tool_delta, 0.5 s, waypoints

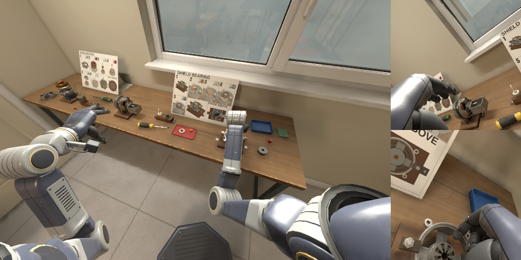R 216 553 468, 0 100 0, 60 0 80, 28, tips 15 17 125, 15 76 126, 7 44 74, -10 40 66, -22 39 60. L -342 356 342, -3 84 54, 4 55 -84, 96, tips 15 12 123, 21 -106 124, 4 -106 125, -13 -107 122, -28 -104 102. Base. Camera 641, 0 74 67, 100 0 0

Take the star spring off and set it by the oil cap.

R500500527499500500499t500500500i500500500m500500500r500500500l500500500 L500500500 B500500500
